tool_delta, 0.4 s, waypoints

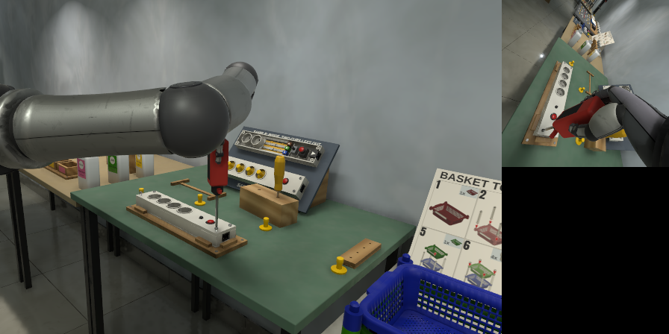R -70 195 813, -2 100 1, -37 -2 93, 37, tips 13 18 105, 18 69 107, 3 66 106, -11 66 102. Base. Camera 433, 1 26 97, 100 -5 0

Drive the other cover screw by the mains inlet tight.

R500499508501501500485t500522494i500497500m501484496r500496500 B500500500
